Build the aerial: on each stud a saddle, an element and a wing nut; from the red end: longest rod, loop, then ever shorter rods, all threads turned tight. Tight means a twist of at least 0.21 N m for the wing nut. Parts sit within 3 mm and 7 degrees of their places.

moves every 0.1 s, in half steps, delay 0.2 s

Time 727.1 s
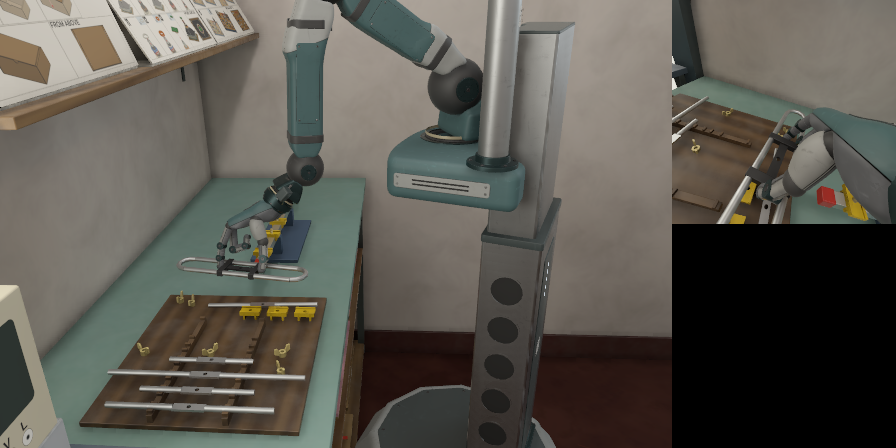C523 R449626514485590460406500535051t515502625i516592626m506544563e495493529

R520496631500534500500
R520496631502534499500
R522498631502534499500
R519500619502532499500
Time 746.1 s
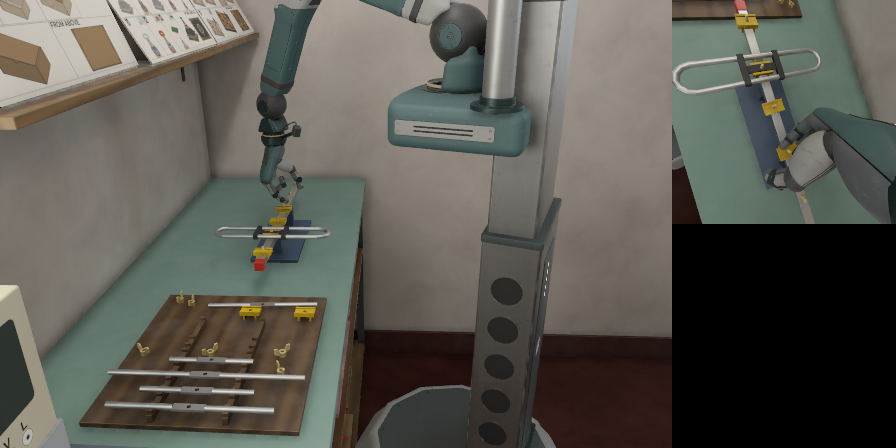C523 R467622599554580526427560466022t515521624i515573626m507543574e493485579

R496500487501504502500t500492500i500507500
R487500470504506505500
R478500446505510511500
R470500423506514515500
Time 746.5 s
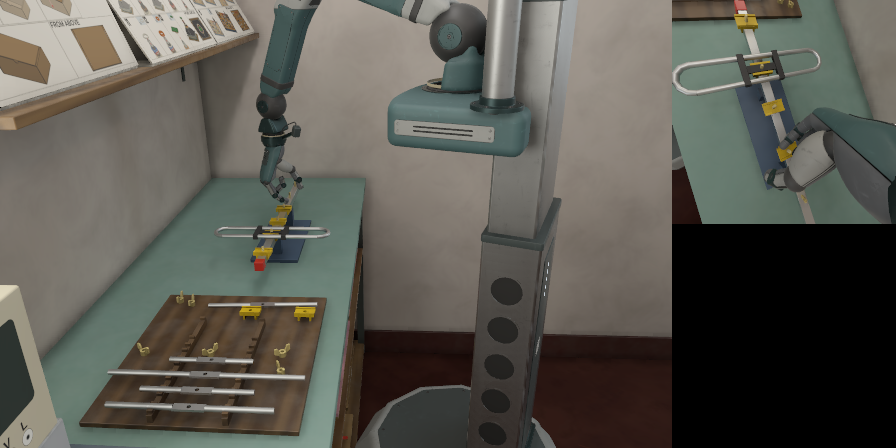C523 R465622597554581525426559468030t515516624i515578626m507543574e493484577

R462498401506518521500
R457500383503520526500
R455500376499520527500
R458500373496522528500
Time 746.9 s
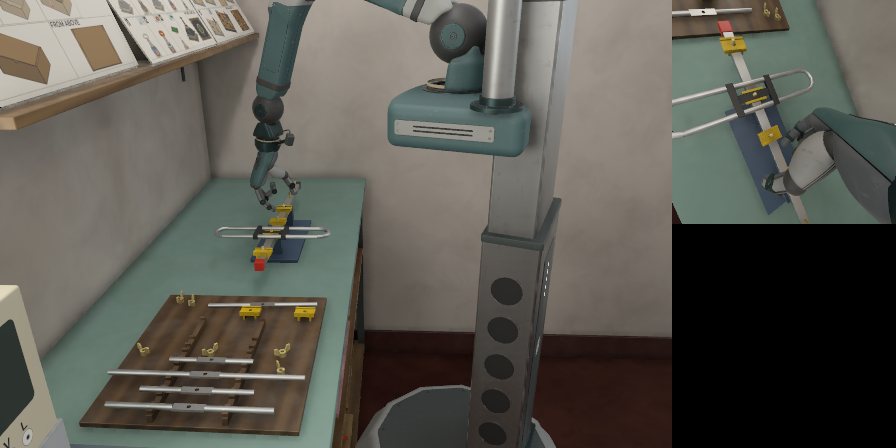C523 R458622578545587522415549480033t515513624i515580626m507543574e489481565

R466500370492522529500
R475500368488522530500
R487500365483522530500
R497502366479522529500
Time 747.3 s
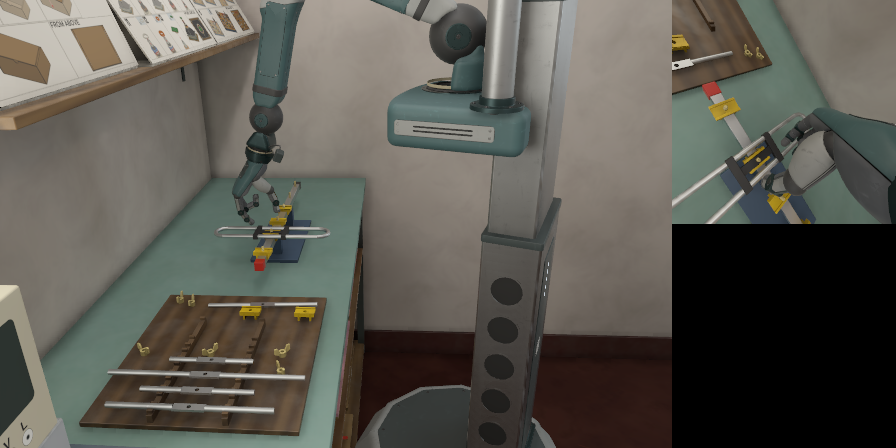C523 R450623556531594513406533490033t515513624i515580626m507543574e486479549

R508502365475520528500
R516504365470518527500
R520508365467516524500
R520518372464514520500
